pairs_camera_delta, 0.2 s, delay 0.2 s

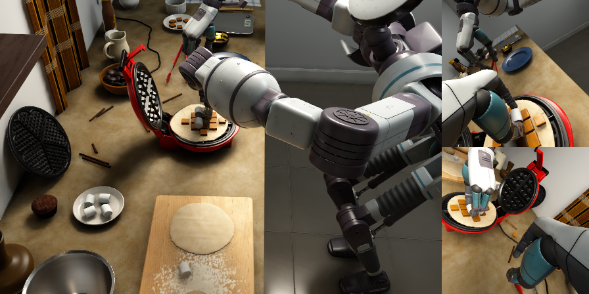R -70 -294 1599, 0 74 68, -77 43 -47, 13, tips 21 34 154, 23 81 155, 8 54 93. L -38 -115 1467, 0 74 68, 5 67 -74, 17, tips 21 -32 153, 23 -84 155, 8 -55 93. Camera 999, 0 -74 -67

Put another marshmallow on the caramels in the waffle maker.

R: position x=+0 y=+0 z=+0 grip=+1 thumb thumb_x=+0 thumb_y=+0 thumb_z=+0 index index_x=+0 index_y=+0 index_z=+0 middle middle_x=+0 middle_y=+0 middle_z=+0 | L: position x=-3 y=-2 z=-48 rotation rx=+0.0 ry=-0.7 rz=-0.7 grip=+3 thumb thumb_x=+0 thumb_y=+2 thumb_z=+0 index index_x=+0 index_y=-2 index_z=+0 middle middle_x=+0 middle_y=+0 middle_z=+0
